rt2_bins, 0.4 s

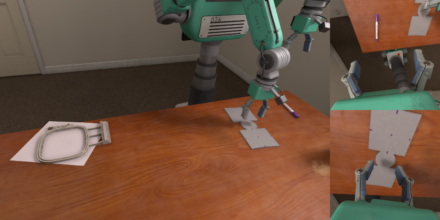R 533 -142 52, -1 0 -100, -23 -97 0, 54. L 448 70 237, 0 0 -100, 0 -100 0, 116. Camera 970 -706 504, -74 34 -58, 39 92 5

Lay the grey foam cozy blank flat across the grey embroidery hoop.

0 129 128 100 128 128 128 136 128 128 128 128 128 128 0
